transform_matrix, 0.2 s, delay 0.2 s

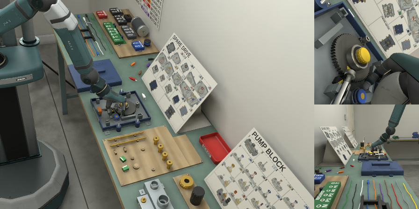R 334 475 23, 29 -3 -96, 16 99 2, 17, tips 15 23 124, 15 68 125, 6 44 65. Base. Camera 1366 90 1109, -65 36 -67, 39 91 12
matrix: -0.944 0.162 0.287 0.334 0.160 0.987 -0.030 0.475 -0.288 0.018 -0.957 0.023; gripper: 0.017; thumb: 0.015 0.023 0.124; index: 0.015 0.068 0.125; middle: 0.006 0.044 0.065
base: 0.000 0.000 0.000

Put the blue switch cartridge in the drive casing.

matrix: -0.944 0.162 0.287 0.334 0.160 0.987 -0.030 0.475 -0.288 0.017 -0.957 0.033; gripper: 0.018; index: 0.015 0.071 0.125; middle: 0.006 0.044 0.066
